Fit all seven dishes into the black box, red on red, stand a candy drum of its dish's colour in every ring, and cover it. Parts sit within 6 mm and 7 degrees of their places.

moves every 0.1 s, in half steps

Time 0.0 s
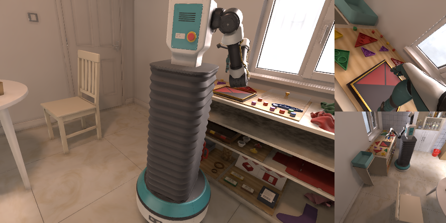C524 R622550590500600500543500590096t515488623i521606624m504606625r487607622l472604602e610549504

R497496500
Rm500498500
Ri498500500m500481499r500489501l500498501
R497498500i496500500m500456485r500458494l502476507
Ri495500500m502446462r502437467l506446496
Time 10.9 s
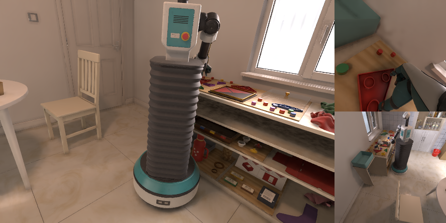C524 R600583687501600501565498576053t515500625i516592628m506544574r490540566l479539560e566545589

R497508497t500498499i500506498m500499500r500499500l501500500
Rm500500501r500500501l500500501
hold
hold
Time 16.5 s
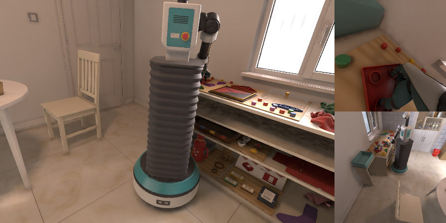C524 R601595687501600501565499576044t515508625i515589626m506544571r490540563l479539557e567545589

R499470496t501513500i501487500m500500497r500500497l501500497
R502440493502496499500m500500497r500500497
R512410486502490499500t500513499m500500497r500500497l500500498
R533408461500478500500m500500497r500501497l500500498
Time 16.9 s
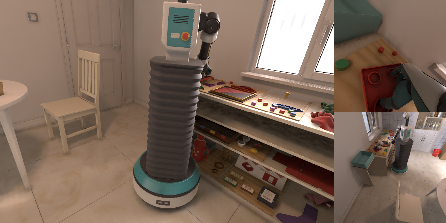C524 R602584685501600502562498578043t515508625i515589626m506544567r490540560l479539554e567546588

R563426431500460500500
R583456408500444500500m500500497r500501498l500501498
R594476396500434500500
R591490396500434500500
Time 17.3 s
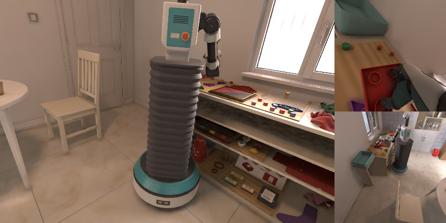C524 R618577668501600502530498595043t515508625i515589626m506544564r491541557l479540552e587551572

R588494401500438500500m500501498r499501499l500501499
R581496406500440500500
R578496409498442501500
R578496412498444501500t501513500r500502499l500501500
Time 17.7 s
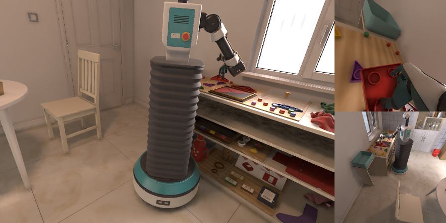C524 R634577650501600502490498599044t515508625i515589626m506545562r490542556l478541551e620539549

R579494413500446503500
R576494419501450502500
R576494419500452500500
R576496419500452500500
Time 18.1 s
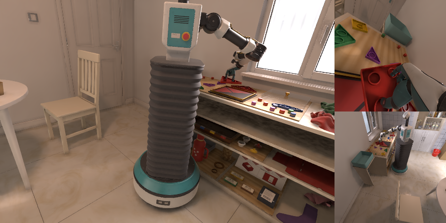C524 R648577634500600502457499590044t515508625i515589626m506545562r490543556l478542551e640511538

R578496419498450501500
R574502425501452502500
R564514433501456502500
R544526449500468500500
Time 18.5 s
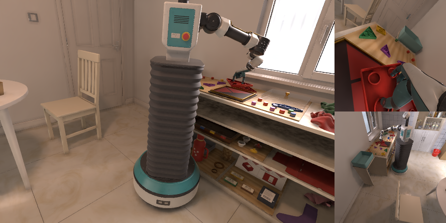C524 R661578622499600502434498575044t515508625i515589626m506545562r490543556l478542551e644502539

R522530470498482501500
R504522486
R499512496
R499504498499500498500t502513499
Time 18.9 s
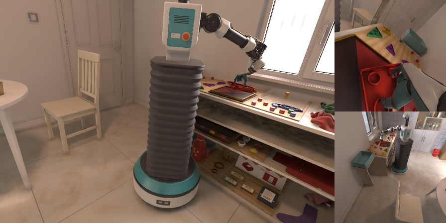C524 R664584618498600501428498569044t515508625i515589626m506545562r490543556l478542551e642508541

hold
hold
hold
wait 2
R496494498
